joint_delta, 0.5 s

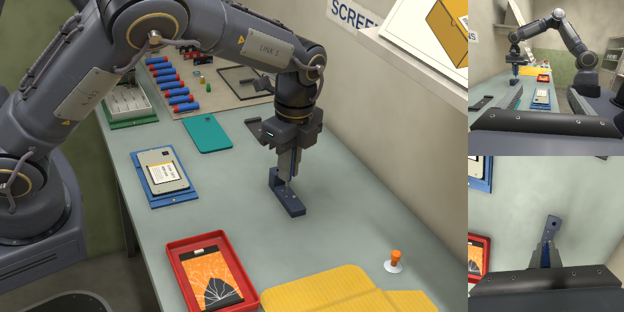R joints 25 31 18 90 -33 61 -92, 493 -337 74, 0 0 -100, 99 15 0, 12. L joints 20 37 2 110 53 89 -148, 371 100 164, -20 -98 0, -98 20 0, 94. Torso joints 499. Base. Camera -14 -908 640, 46 68 -58, 83 -55 1

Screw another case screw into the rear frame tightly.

R465492457494525505697488 B500500500
